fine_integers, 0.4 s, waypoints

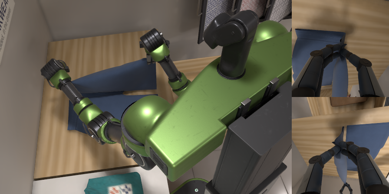R 566 -137 435, 14 -8 -99, -85 50 -16, 0, tips 0 -10 146, 12 5 146, -12 8 146. L 790 224 328, 14 -8 -99, 85 -50 16, 0, tips 0 9 145, 12 -7 147, -12 -8 147. Base. Camera -260 453 1453, 51 -34 -79, -60 -79 -5
56619,-13726,43502,-15210,26449,-2131,0,0,-957,14560,1151,512,14621,-1152,802,14636,78961,22358,32824,26048,14939,1284,0,0,858,14510,1151,-739,14670,-1152,-818,14660,0,0,0

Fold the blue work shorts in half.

50277,-10029,39097,-14827,25741,-3882,0,0,1567,13019,1152,-1464,13599,-1151,-1145,13685,75270,24567,30260,24901,14296,2117,0,0,-1648,13057,1151,1283,13670,-1152,1217,13696,-15,7,1
